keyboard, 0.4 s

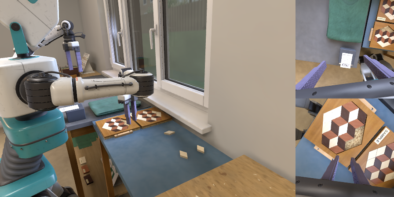R -118 451 953, 0 100 0, 56 0 83, 40. L -473 189 1204, 0 100 0, 69 0 -72, 128. Base. Camera 505, -2 33 94, 100 6 0

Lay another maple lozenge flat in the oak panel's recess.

R> d63 s70
